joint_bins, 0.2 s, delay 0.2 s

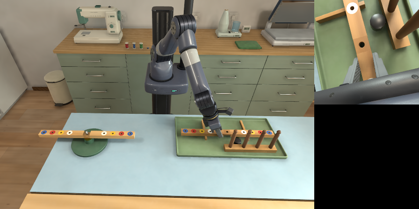R joints -22 53 73 34 48 -91, 551 296 33, 0 45 -89, 100 1 1, 29. Torso joints 511. Base. Camera 1226 27 766, -77 -4 -64, -4 100 -1

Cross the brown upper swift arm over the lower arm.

131 115 127 122 142 135 1 128 128 128 128
